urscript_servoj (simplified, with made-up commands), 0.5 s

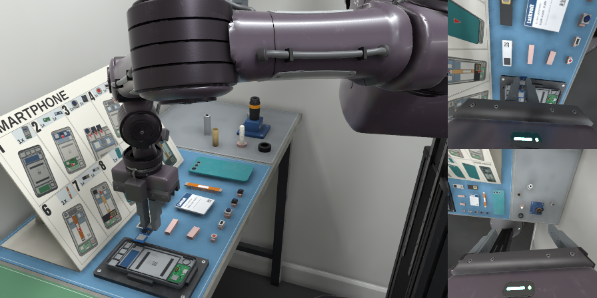R joints 1 141 26 122 -74 54 142, 364 -277 379, 0 0 -100, 0 -100 0, 110. L joints 98 34 -117 98 -67 3 54, 476 156 55, 0 0 -100, -99 17 0, 12. Torso joints 707. Base. Camera 234 730 548, 15 -86 -48, -99 -17 -1
right: servoj([0.0177, 2.4561, 0.4466, 2.1282, -1.2847, 0.9438, 2.4830])
right: rq_move(0)
left: servoj([1.7053, 0.5935, -2.0383, 1.7176, -1.1641, 0.0477, 0.9399])
left: rq_move(227)
set_torso([0.707])
set_base([0.000, 0.000, 0.0000])

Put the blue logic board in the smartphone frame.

right: servoj([0.0196, 2.4588, 0.4466, 2.1252, -1.2873, 0.9477, 2.4793])
left: servoj([1.7200, 0.6496, -2.1053, 1.6546, -1.1160, 0.0765, 0.7966])
left: rq_move(232)
set_torso([0.705])
set_base([0.000, 0.000, -0.0002])
